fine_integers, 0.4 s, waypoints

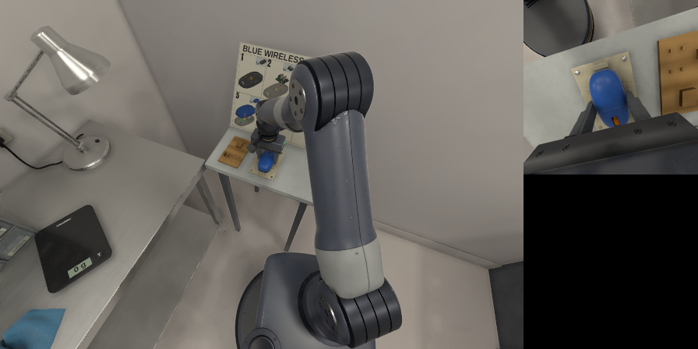R 504 234 878, 0 0 -100, 19 98 0, 54. Base. Camera 10 167 1533, 53 10 -84, 18 -98 0
50378,23440,87756,3028,31269,-38,5425,0,0,0

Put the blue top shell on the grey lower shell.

50364,23415,87579,3029,31273,-57,6925,0,3,0
